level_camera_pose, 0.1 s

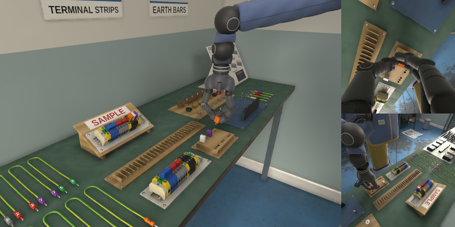R 186 391 840, 0 100 0, 97 0 -22, 0, tips 0 -11 173, 15 0 170, -15 21 179. Camera 473, 0 41 91, 100 -1 0
R547598460500600500597500478000t500500500i500500500m500500500

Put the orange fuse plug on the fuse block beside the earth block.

R543592454500600500597500478000t500518492i500496499m500469486
